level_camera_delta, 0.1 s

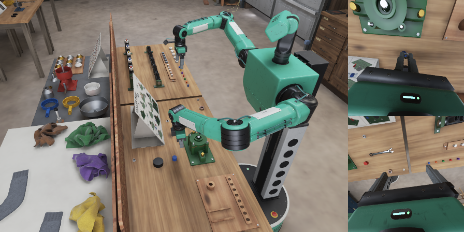R 42 790 1567, 0 100 0, -22 0 98, 110. L 45 965 979, 10 99 1, 10 -1 -99, 12. Base. Camera 1083, 0 62 78, 100 -1 0

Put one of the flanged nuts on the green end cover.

R500499500500500500500 L530491513501453499488
